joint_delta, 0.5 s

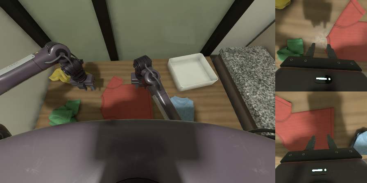R joints 8 -5 -28 98 -1 -108 28, 438 -19 125, -1 0 -100, 3 -100 0, 40. L joints 54 60 -69 102 -83 -19 129, 425 293 125, 0 0 -100, 2 -100 0, 40. Torso joints 815. Base. Head 0 64. Camera 116 3 725, 43 0 -90, 0 -100 0

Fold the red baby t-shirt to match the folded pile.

R540488555394459564480499 L664333284330584559533500 T501 B500500500
